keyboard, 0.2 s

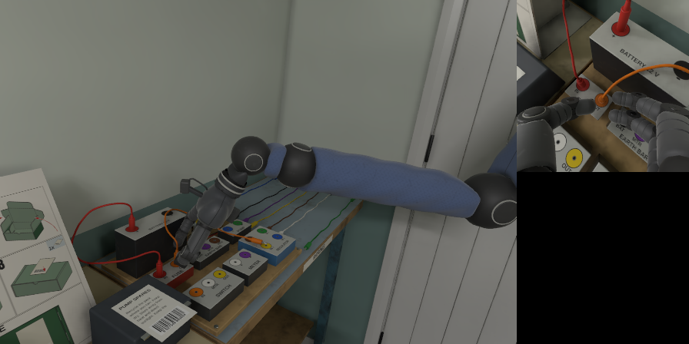R -130 423 644, -50 87 -3, -6 0 100, 22, tips 0 -22 159, 15 23 161, -15 20 160. Base. Camera 1304, 3 33 94, 100 -8 0

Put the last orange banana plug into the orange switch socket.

> d10 r18 w1 x1
